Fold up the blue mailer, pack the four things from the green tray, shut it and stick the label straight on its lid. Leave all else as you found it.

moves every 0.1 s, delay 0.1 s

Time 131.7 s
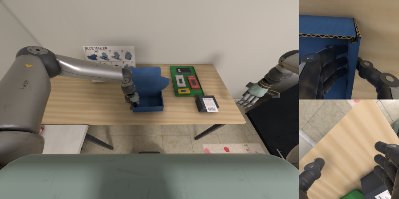C556 R665643347500600500438500421084t500448645i523550647m500550646r477551646e637545283 L474662352499598518400500496008t500515645i523489646m500490647r477491647e415550319 E500556

Lt500501500m500498500r500498500
Lt500505500i500495500m500495500r500494500
Lt500507500i500493500m500492500r500490500
Lr500492500
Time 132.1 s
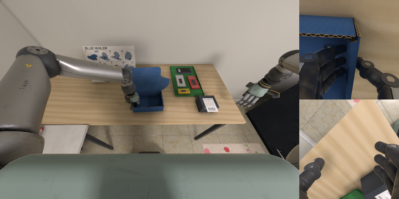C556 R665643347500600500438500421084t500448645i523550647m500550646r477551646e637545283 L474662352499598518400500495013t500517645i523486646m500487647r477487647e415550319 E500556

Lt500502500r500496500
Lr500499500
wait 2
L498500499
hold
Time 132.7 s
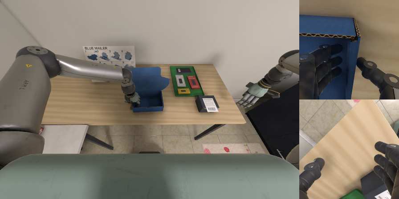C556 R665643347500600500438500421084t500448645i523550647m500550646r477551646e637545283 L474662352499598518400500496022t500521645i523481647m500481647r477481647e415550319 E500556

L497499499
L497491498
L499477495
L500466493e494478497
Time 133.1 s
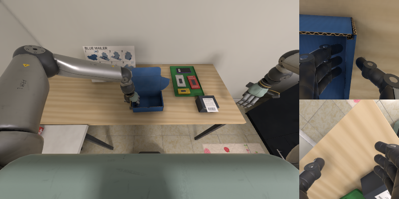C556 R665643347500600500438500421084t500448645i523550647m500550646r477551646e637545282 L473660352499598518400500496022t500521645i523481647m500481647r477481647e414550318 E500556

L499463493e496476497
L494466490499500500500e490477494
L484469486
L474473482
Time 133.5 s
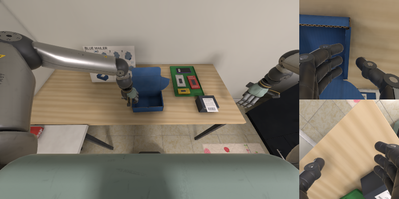C556 R665643347500600500438500421084t500448645i523550647m500550646r477551646e636545283 L471644348499598517400500496022t500521645i523481647m500481647r477481647e410540316 E500556

L468476480
L472482483
L487491491
L497498497
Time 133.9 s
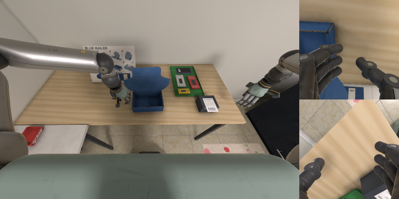C556 R665642347500600500438500421084t500448645i523550647m500550646r477551646e637545283 L460635341500598517400500496022t500521645i523481647m500481647r477481647e398534309 E500556

hold
hold
hold
hold
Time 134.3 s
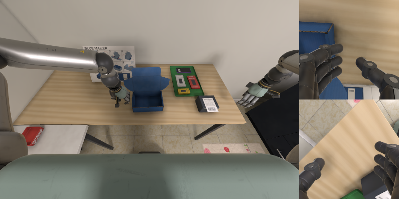C556 R665643347500600500438500421084t500448645i523550647m500550646r477551646e636545283 L460635341499599517400500496022t500521645i523481647m500481647r477481647e397533308 E500556

hold
hold
R499499499
hold
hold
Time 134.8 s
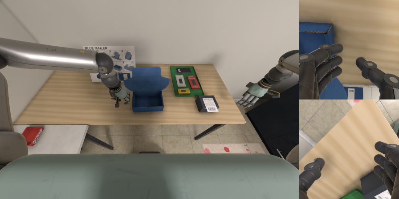C556 R665643347500600500438500421084t500448645i523550647m500550646r477551646e637545283 L460635341499599517400500496022t500521645i523481647m500481647r477481647e397533308 E500556

L498499499
B501496506
B503489517
L500500499 B505482530
B507475540
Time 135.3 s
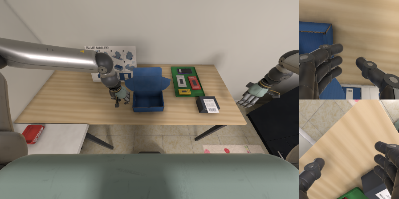C556 R665642347500600500438500421084t500448645i523550647m500550646r477551646e638545285 L460635341499599517400500496022t500521645i523481647m500481647r477481647e398533308 E500556

B509468550
B511462559
B512459567
B513456572
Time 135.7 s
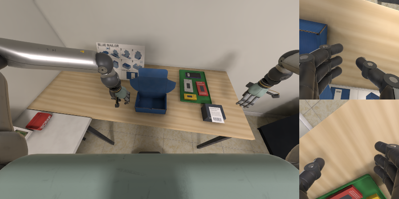C556 R665642347500600500438500421084t500448645i523550647m500550646r477551646e637545283 L460636341499599517400500496022t500521645i523481647m500481647r477481647e397534308 E500556

B514453576
B515453576
B515454575
B514455573
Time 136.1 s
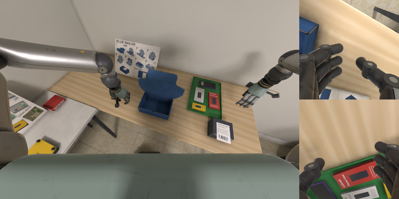C556 R665643347500600500438500421084t500448645i523550647m500550646r477551646e636545283 L460635341499599517400500496022t500521645i523481647m500481647r477481647e397534308 E500556

B513458569
B512462562
B510467554
B507472544
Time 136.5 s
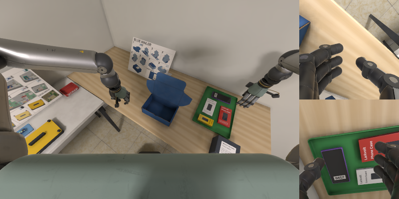C556 R664643347500600500439499421084t500448645i523550647m500550646r477551646e637545286 L460635341499599517400500496022t500521645i523481647m500481647r477481647e396534306 E500556

B505479534
B503487522
B502494510
hold
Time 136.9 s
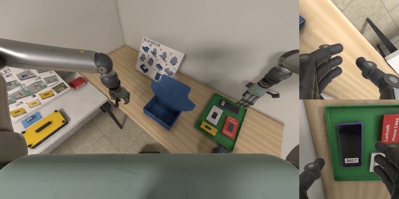C556 R664643347500600499439499421084t500448645i523550647m500550646r477551646e636545282 L459635341499599517400500496022t500521645i523481647m500481647r477481647e396533307 E500556

hold
hold
hold
R496519501t500502500i500499500m500499500r500498500
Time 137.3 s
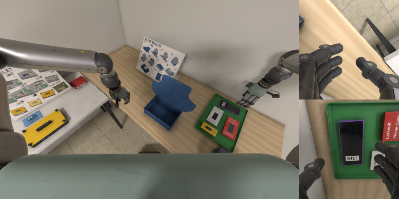C556 R665642347500600500438500421084t500448645i523550647m500550646r477551646e637545283 L460636341499599517400500496022t500521645i523481647m500481647r477481647e397533308 E500556

R491538502499500501500i500498500m500498500
R489544502r500498500
R491540502500501501500
R495533500
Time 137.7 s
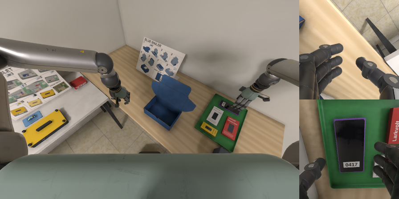C556 R663653348499600498438498421082t500450645i523549647m500549646r477549646e634552287 L460635341499599517400500496022t500521645i523481647m500481647r477481647e397533308 E500556

R497525499
R498517499
R499510499
R499504499
